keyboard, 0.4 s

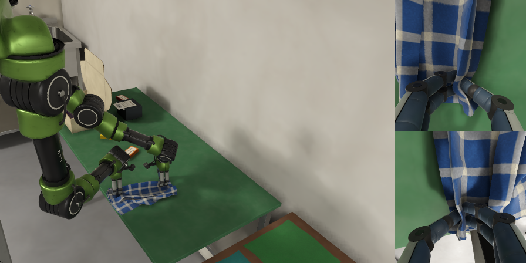R -265 1054 1191, 0 100 0, 39 0 -92, 0, tips 0 -5 145, 12 11 146, -12 12 146. L -71 1054 1266, 1 100 1, -36 0 93, 0, tips 0 6 144, 12 -10 146, -12 -8 146. Base. Camera 1071, 4 52 85, 100 -9 0

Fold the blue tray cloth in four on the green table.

R> d2 r11 i4 e1 j1 L> r11 s1 k3 l2
